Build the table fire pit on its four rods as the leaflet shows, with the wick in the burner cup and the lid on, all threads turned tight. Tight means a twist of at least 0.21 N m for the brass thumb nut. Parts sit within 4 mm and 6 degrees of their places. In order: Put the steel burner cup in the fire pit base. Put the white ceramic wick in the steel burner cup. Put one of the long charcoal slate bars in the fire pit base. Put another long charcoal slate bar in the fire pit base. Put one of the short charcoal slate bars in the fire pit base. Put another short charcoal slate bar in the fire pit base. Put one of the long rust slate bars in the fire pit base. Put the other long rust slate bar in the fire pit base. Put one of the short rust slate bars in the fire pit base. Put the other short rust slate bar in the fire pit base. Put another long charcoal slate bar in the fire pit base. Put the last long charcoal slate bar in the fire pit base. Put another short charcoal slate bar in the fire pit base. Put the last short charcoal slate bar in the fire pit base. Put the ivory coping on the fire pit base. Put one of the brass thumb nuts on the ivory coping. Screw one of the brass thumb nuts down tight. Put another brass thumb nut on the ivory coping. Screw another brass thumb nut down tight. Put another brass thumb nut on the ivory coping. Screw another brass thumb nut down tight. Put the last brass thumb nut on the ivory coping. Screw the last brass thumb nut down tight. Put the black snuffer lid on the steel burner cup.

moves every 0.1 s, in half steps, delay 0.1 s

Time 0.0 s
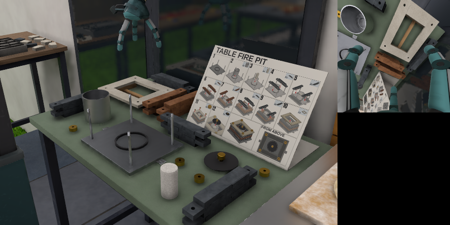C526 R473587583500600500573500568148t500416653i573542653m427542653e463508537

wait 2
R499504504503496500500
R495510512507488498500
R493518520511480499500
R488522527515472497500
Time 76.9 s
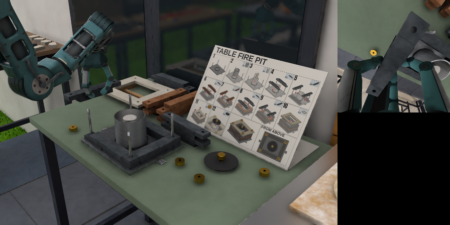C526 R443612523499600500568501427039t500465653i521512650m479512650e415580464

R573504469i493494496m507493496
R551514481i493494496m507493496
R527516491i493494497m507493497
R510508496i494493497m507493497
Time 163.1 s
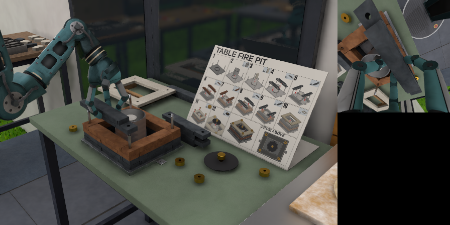C526 R458613490504600504404503529040t500476651i531518653m479512651e404583443

R500498503i480489491m511500496
R500504500496500501500i480489491m511500496
R500508500i480489491m511500496
R499512498i480490492m511500496
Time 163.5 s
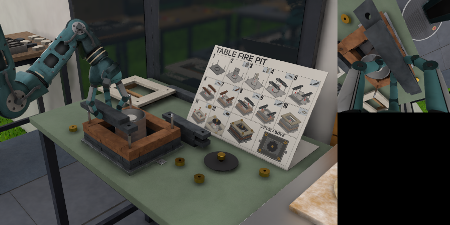C526 R458614490503600500404503529040t500476651i531518653m479512651e405583444

R499512498i480490492m511500496
R499510498i480490492m511500496
R500502500i480490492m510500497
Ri480490492m510500497
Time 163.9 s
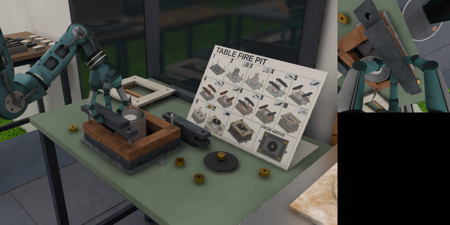C526 R458617490503600500404503529040t500476651i531518653m479512650e405583443

Rt501504498i480490492m510500497
Ri480490492m511500496
R500498500i480490492m511500496
R500502500i480490492m511501496
R500506500i480490492m510501497
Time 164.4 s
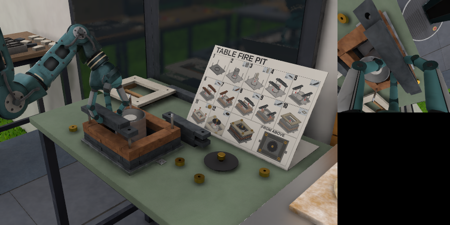C526 R458617490503600500404503529040t500475651i531518653m479512650e405583443

R500508500i480490492m510501497
R500506500i480490492m510501497
Ri480490492m510501497
Ri480490492m510501497
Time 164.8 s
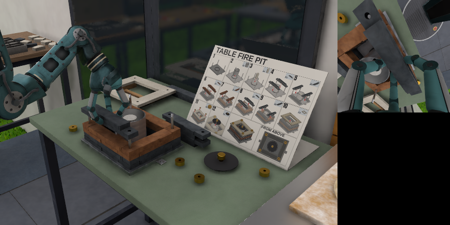C526 R458618490504600500404503529040t500475650i530518652m479512650e405583443

Ri480490492m510501497
Rt501504499i480490492m510501497
R499502498t501504499i480490492m510501497
R497502497t501504499i480490492m510501497
R499502496i480490492m510501497
R502500496i480490492m510501497
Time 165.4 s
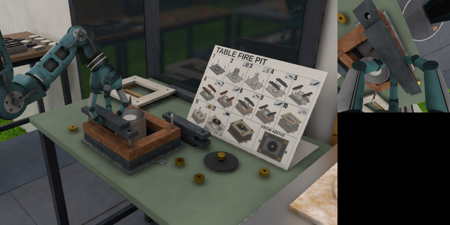C526 R458618490503600500404503529040t500475651i530518652m479512650e405583443

R503500497i480490492m510501497
R504502499i480490492m511501497
R504502502i480490492m510501497
R501500504i480490492m510501497
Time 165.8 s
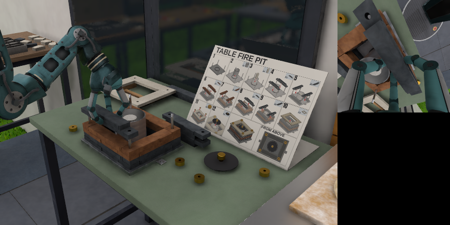C526 R458618490503600500404503529040t500476651i530518652m479512650e405583443

R498500504i480490492m510501497
R496502501i480490492m510502497
R497502500i480490492m510502497
R499504498i480490492m510502497
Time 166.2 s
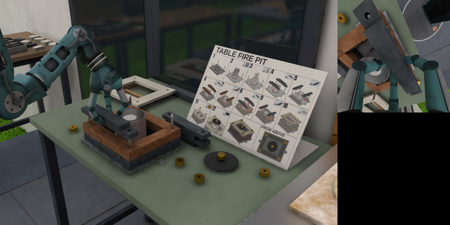C526 R458618490503600500404503529040t500475651i530518652m479512650e405583443

R500504500i480490492m510502497
R502502499t501504498i480490492m510502497
Rt501504498i480490492m510502497
Rt501504498i480490492m510502497
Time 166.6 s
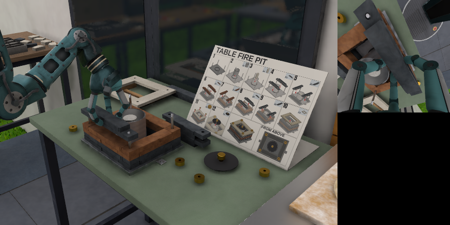C526 R458620490503600500404503529040t500475651i530518652m479512650e404583443

Ri480490492m510502498
Rt501504499i480490492m510502498
R500500500t501504499i480490492m510502498
R499516498i480490492m510502497
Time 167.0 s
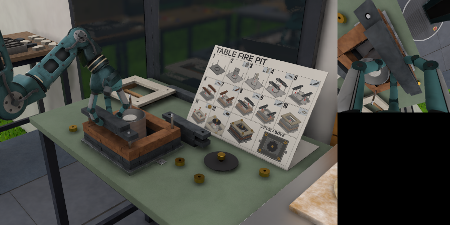C526 R458620490503600500404503529040t500475651i530518652m478512650e404583443

R499530498t501504498i480490492m510502497
R497534497t501504498i480490492m510502497
R497528497t501504498i480490492m510502497
R497520497t501504498i480490492m510502497
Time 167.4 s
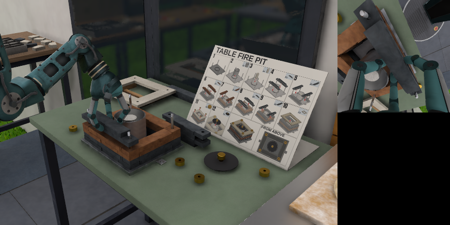C526 R458625490503600500404503529040t500475651i530518652m479512650e403583441

R499516498t501503499i486493495m506500498
R497508497t500501500i496498499m502500500
R497500497t500499500i501500500m499500500
Rt500498500m499501500
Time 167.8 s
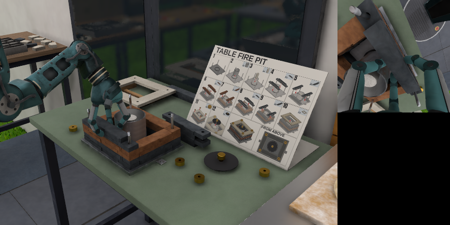C526 R458629490504600500404503529040t500475651i531518652m478512650e403583440

R499498498t500497500i501501500m498501500
Rt500497500i502501500m498501500
Rt500491501i505503500m492505501
R499500498t500488501i505503500m489506501
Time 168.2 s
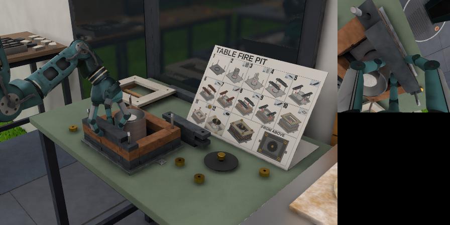C526 R458628490503600500404503529046t500472651i533519653m476514651e403583441

Rt500490501i503502500m488507501
R500498500t500495501i499500500m494503501
R500482500i497498500m499501501
R500460500
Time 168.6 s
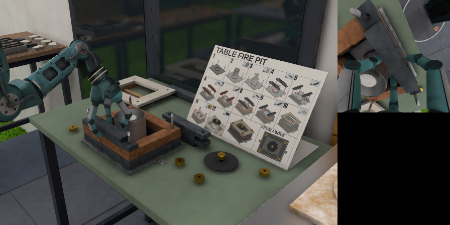C526 R457628490503600500404503529065t500461652i537521653m465520652e403583440

R504432510
R507414523501502502500t500497500i502501500m498501500
R515414548t500495500i504503500m495503500
R522428571498504501500
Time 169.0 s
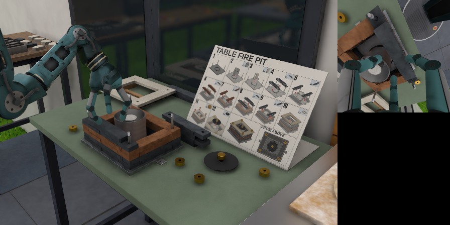C526 R458616492503600501404503529063t500460652i535520653m466520652e406582445

R524448593498504501500
R522466602500504503500
R518478606
R511486604500504503500
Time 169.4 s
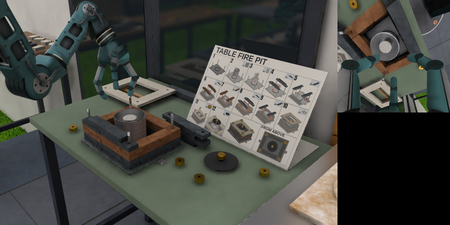C526 R463604509502600500405502532072t500456652i538522653m461522652e416577464

R505492591
R502496570
R501498538
hold
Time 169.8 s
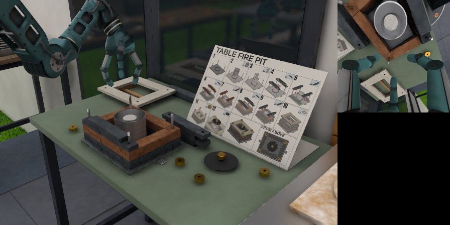C526 R464602528501600499406501533073t500456652i538522653m461522652e421569479

hold
hold
R500500500
hold
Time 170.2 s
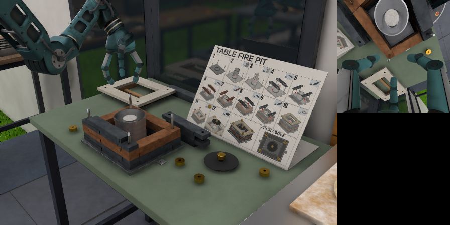C526 R464602529501600500406501533073t500456652i538522653m461522652e421569480

B502500500
B510500500
B523500500
B536500500
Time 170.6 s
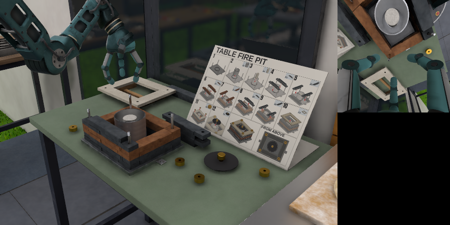C526 R464602530501600500406501533073t500456652i538522653m461522652e422569481

B547500500
B556500500
B563500500
B566500500
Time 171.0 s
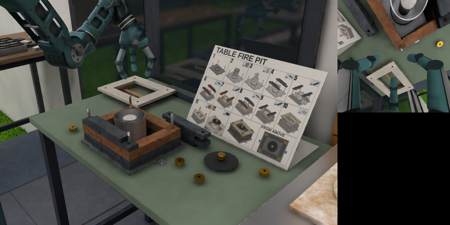C526 R474602542501600500406501533073t500456652i538522653m461522652e433569495

B567500500
B565500501
B561500501
B553500501
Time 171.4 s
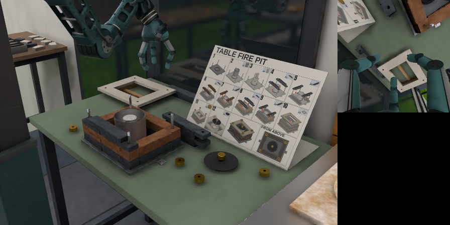C526 R493602567501600500406501533073t500456652i538522653m461522652e450569517

B543500500
B532500500
B520500500
hold
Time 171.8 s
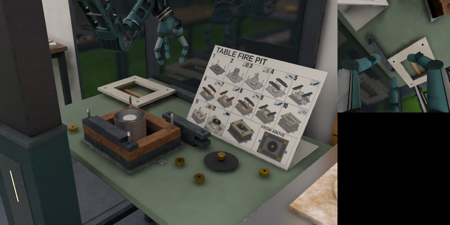C526 R505603583500600500406501533073t500456652i538522653m461522652e461569532

hold
hold
hold
hold
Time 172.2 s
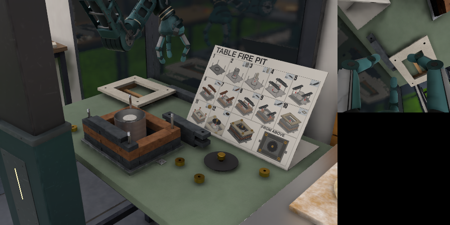C526 R505602583501600500406501533073t500456652i538522653m461522652e462569533

hold
R521500524
R536498545
R545498559
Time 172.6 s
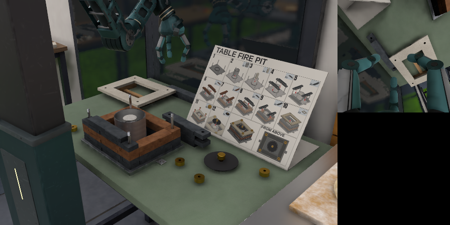C526 R507602585501600500405501533073t500456652i538522653m461522652e463568535

R543500560
R537500553
R527498540
R514498520
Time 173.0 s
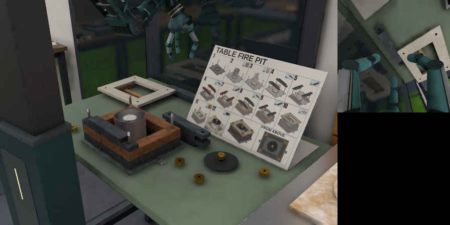C526 R515602595500600500406501533073t500456652i538522653m461522652e469558545

hold
R499500498
hold
hold
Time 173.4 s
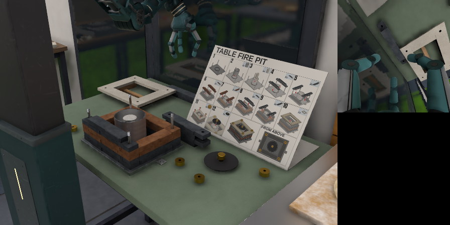C526 R517602599501600500406501533073t500456652i538522653m461522652e471555547

R500508500e500508500
R500522500e500522500
R500536500e500536500
R500548500e500544500
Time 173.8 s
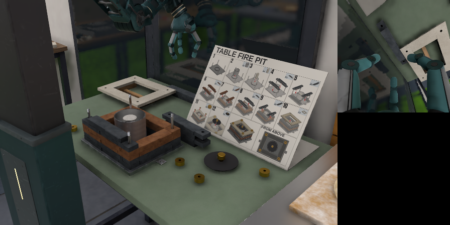C526 R517604599501600500406501533073t500456652i538522653m461522652e471557547

R500554500e499546498
R500550500e499544498
R500544500e500542500
R500540500e500542500
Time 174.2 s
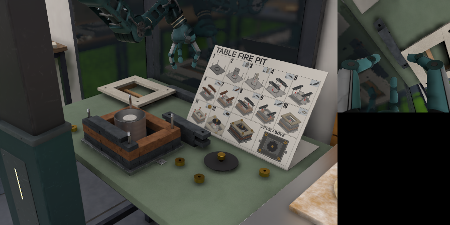C526 R517614599501600500406501533073t500456652i538522653m461522652e471566547

R499542498e500544500
R500540500e500544500
R500542500e500544500
R500544500e500544500
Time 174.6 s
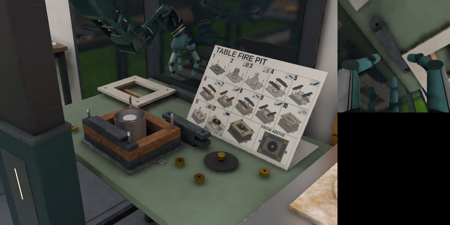C526 R517622599501600500406501533073t500456652i538522653m461522652e470575547

R500542500e500542500
R500532500e501540502
R500516500e501526502
hold
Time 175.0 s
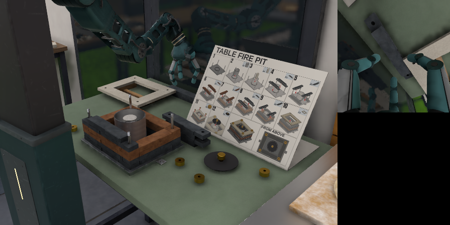C526 R517631599501600500406501533073t500456652i538522653m461522652e471584547

hold
hold
hold
R506520500500498500500
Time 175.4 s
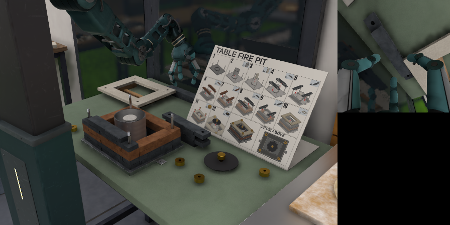C526 R517632599501600500406501533073t500456652i538522653m461522652e471585547

R510540502498496501500
R510548502500496503500
R507546502
R504540502
